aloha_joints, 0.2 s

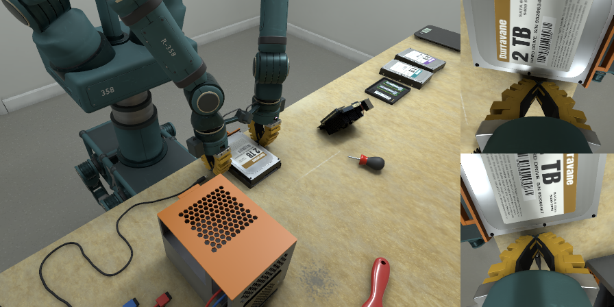R joints -10 55 2 108 -59 23 -25, 528 -35 23, 13 6 -99, 99 1 13, 0. L joints -3 51 -2 109 -42 22 -50, 527 122 22, 6 -7 -100, -100 0 -6, 0. Torso joints 116. Camera 921 -367 557, -52 50 -69, 67 74 3
[-0.052, 0.891, -0.040, 1.907, -0.733, 0.376, -0.871, 0.00, -0.178, 0.965, 0.036, 1.887, -1.029, 0.400, -0.430, 0.00, 0.116]

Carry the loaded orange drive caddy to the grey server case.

[-0.093, 0.907, -0.071, 1.915, -0.744, 0.396, -0.843, 0.00, -0.127, 0.993, 0.108, 1.853, -0.956, 0.510, -0.519, 0.00, 0.116]
